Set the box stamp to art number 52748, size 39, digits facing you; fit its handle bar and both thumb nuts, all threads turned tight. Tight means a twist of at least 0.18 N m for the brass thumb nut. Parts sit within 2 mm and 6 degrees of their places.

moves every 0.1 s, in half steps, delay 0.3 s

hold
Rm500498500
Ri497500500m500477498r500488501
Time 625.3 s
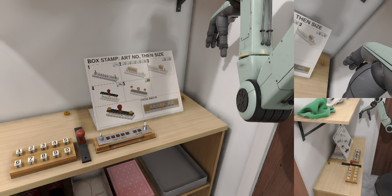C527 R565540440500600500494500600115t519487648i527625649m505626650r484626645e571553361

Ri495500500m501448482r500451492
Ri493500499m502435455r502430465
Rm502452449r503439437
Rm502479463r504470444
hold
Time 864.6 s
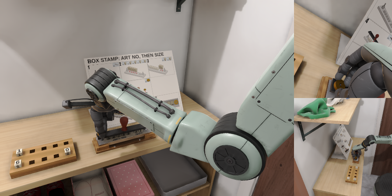C527 R463609405500600500481500598015t517538648i532572650m507571648r487552568e545560329

R502500501498482499500t500500499i500501500m500501500
R502498501498470499500t501500500i500501500m500501500
R499498502500456500500t501498500i500503500m500503500
R499500502500450500500t501495500i499507499m500506500r500498503
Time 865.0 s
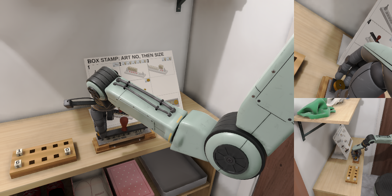C527 R463609405500600498472502596019t516535648i532574650m507572649r487552568e546560329

R500500500500450500500t502495500i499506500m500506501r500497507
R500500500500448500500t502497500i499503500m501505501r500497508
R500502500499450502500t502500500r500498508
R500500500499460502500t501502500
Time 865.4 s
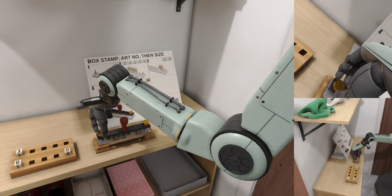C527 R463609406502600499440502580028t518531648i532580650m507577649r487550571e549561330

R500500500500470500500r500500503
R501500498500482500500r500500502
hold
R500500500
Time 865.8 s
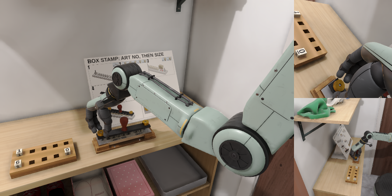C527 R463609406502600499420502560029t519531648i531580650m508580650r487548578e550560332

hold
Ri499498500m500499500
Rt500504500i499495500m500495500
R498502499500502500500t500508500i500491500m500492500
Rt500510500i500495500m500495500
Rt500498500i500495500m500495500
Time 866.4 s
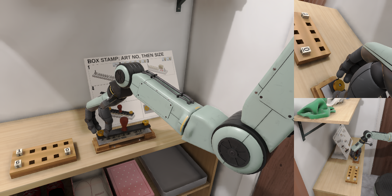C527 R463609406502600499417502555028t519532648i531579650m508579650r487548580e550560332

R500500500500502500500t501505499i499497499m500498499
Rt502516495i499491497m499493497r500501497
Rt503527491i498487495m499490495r500500496
R502500501500502500500t504530489i498486495m499489495
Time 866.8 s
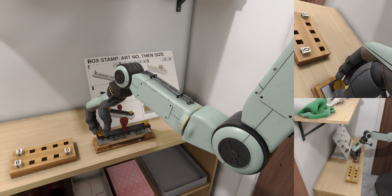C527 R463609405502600499418502557020t519535649i531573651m508573650r487548580e550560332

R502500501500506500500i497486495m500488495r500500497
R499500502500512500500i497485495r500500497
R499500502500514500500r500500497
R500500500500514500500m499489495r500500497
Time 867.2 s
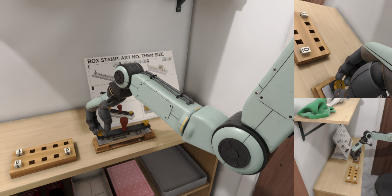C527 R463609405502600499418502558015t519538648i531572650m508571649r487548576e550560332

R500500500502514501500t505527490i497486495r500501497
R502500501502514501500t506526491m499489495r500501497
R502500501500514500500t507525491i497487495m500490495r500501497
R501500503500514500500t507524492m500490496r500501497
